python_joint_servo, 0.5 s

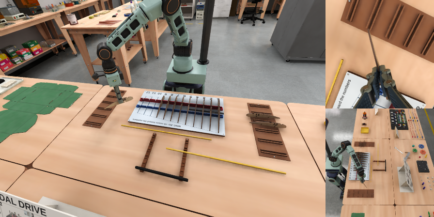R joints 4 34 -44 99 27 58 -7, 433 -301 78, 1 -1 -100, -77 -63 0, 3. Torso joints 411. Base. Camera 1010 140 611, -70 -23 -68, -25 97 -7
arm.servo_j([0.076, 0.589, -0.768, 1.719, 0.475, 1.010, -0.125])
arm.gripper.move(0.003)
torso.move(0.411)
base.move(0.000, 0.000, 0.000)

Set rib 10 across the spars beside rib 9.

arm.servo_j([-0.135, 0.298, -0.688, 2.077, 0.248, 0.846, -0.399])
arm.gripper.move(0.000)
